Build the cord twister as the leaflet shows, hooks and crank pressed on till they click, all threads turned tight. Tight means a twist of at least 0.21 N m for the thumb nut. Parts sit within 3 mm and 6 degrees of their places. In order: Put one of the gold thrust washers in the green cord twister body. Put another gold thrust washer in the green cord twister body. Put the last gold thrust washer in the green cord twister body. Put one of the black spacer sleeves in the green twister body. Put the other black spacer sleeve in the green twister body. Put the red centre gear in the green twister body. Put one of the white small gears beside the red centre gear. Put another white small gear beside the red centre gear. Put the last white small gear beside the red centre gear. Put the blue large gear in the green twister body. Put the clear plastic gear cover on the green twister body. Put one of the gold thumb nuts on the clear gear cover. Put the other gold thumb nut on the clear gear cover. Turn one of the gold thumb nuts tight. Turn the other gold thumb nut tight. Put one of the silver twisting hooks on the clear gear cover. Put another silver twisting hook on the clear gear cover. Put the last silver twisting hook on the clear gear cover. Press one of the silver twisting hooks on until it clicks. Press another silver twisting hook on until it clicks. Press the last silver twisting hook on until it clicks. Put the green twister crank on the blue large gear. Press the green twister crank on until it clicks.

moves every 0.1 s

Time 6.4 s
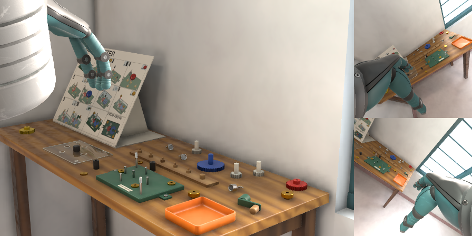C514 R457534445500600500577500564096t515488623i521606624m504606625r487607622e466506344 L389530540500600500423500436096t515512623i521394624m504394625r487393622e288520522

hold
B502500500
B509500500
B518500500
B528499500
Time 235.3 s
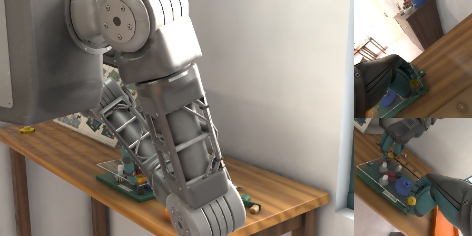C514 R479604535499600499569502573024t517527624i525565626m506566625r490543556e511585445 L473603582499600500584501554024t515473624i524434625m506434625r490457556e416524579

Rt499495500i499507500m500505500r500499503 Lt500504500i500496500m500496500
Rr500497506 Li500499500m500497500r500501502
Rt499499500i499506499r500497507 Li500499500r500501505
R500500500500499500500r500499506 L500499500500499500500r500501505
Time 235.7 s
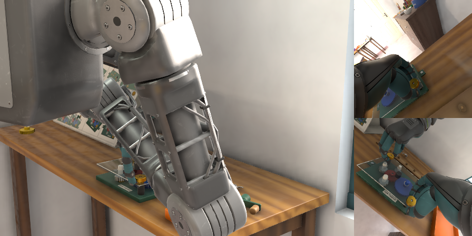C514 R480604535499600499568502573034t516522624i524572625m506570625r490540561e512584445 L473603582499600500584501554031t515477624i524431625m506430625r490458558e416524579

R500500501500483500500i500502500r500500504 L500499500500483500500i500499501r500501505
R500500501500461500500i500498501r500500503 L500500500500461499500r500501505e482505506
R501500500500445500500 L500501500500445499500r500502504
R500500500500440501500i500497500e560468488 L500500501500441500500r500501503e460505510
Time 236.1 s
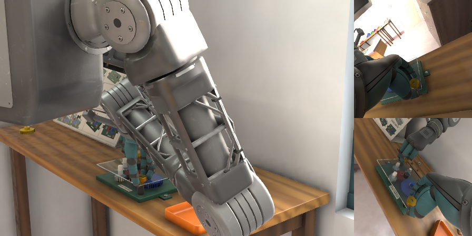C514 R480604535500600499530501595033t515523624i523572625m506570625r490540566e525580441 L473603582500600501553500585032t515477624i524430626m506430625r490459565e410526581

R499501500500440501500 L499500500500440500500
R499501499500440501500 L499500500500440500500e446502508
R500500499500441501500 L499500500500441499500
R500500500500442502500i501500500 L499500500500442499500e444496503
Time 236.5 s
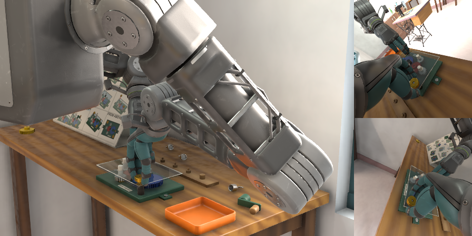C514 R480604535501600499449502586032t515523624i523570625m506570625r490540566e545565443 L473603583498600501473498596032t515477624i524430626m506430625r490460566e390527585

R500500501500445502500m500501501 L499500499500445499500
R500500501500449501500 L499499500500449499500i500499500e456488499
R499500500500453501500 L499500499500453499500e468482500
R499500500500459501500m500501500 L499500499500459499500
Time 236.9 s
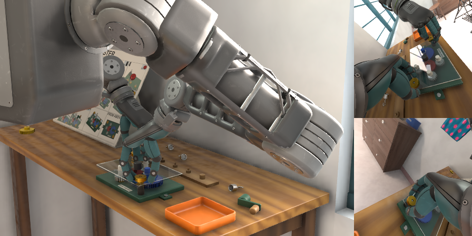C514 R480604535500600500405500531032t515523624i524570625m506570625r490540566e550557455 L473603583498600501415498553032t515477624i524429626m506430625r490460566e373522585

R499500500499465501500 L500499499500466498500
R500500500500469500500 L500500499500469499500
R500499500500469500500 L500500498500470499500e487501497
R500500500500469500500 L500500498500469500500e485518493
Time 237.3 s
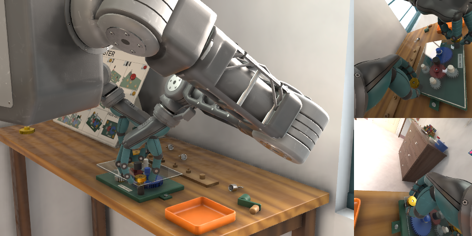C514 R479604535499600500401499490033t515523624i524570625m506571625r490540566e547555466 L473603583499600501401499515033t515477624i524429626m506430625r490460566e368518585

R499500500500468500500 L500500499500467500500e485530490
R499500500500467499500 L501499500500466499500e488535488
R500500500500461499500 L501500500500461499500e493543485
R500499500500453500500 L500500501501452500500e503546484
